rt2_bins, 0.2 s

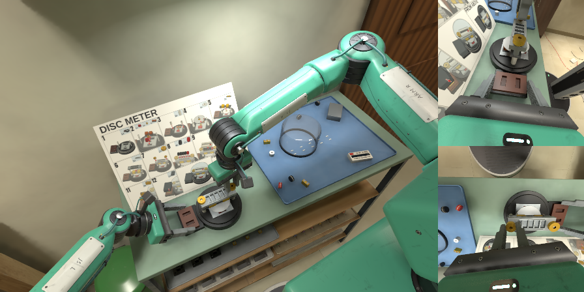R 469 55 104, 1 -1 -100, -10 99 -1, 21. L 481 210 28, -6 -82 -57, -100 8 0, 72. Base. Camera 109 242 763, 59 -26 -76, -48 -87 -7

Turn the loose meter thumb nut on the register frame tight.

0 128 128 128 129 128 48 255 128 128 128 128 128 128 112 128 128 128
